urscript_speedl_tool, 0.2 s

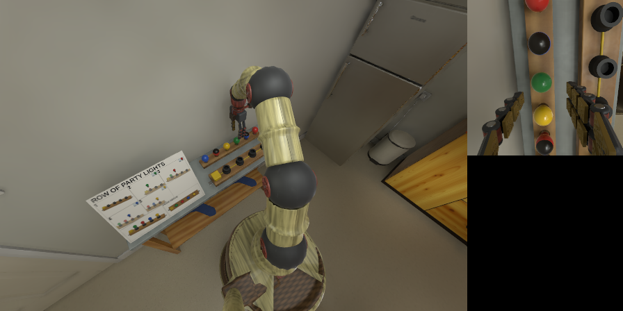R 25 771 700, 0 100 0, 59 0 -81, 65. Camera 920, 0 83 56, 100 0 0

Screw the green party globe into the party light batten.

speedl(in_tool([-0.001, -0.008, 0.039, 0.00, 0.00, 0.00]), a=5)
rq_move(129)
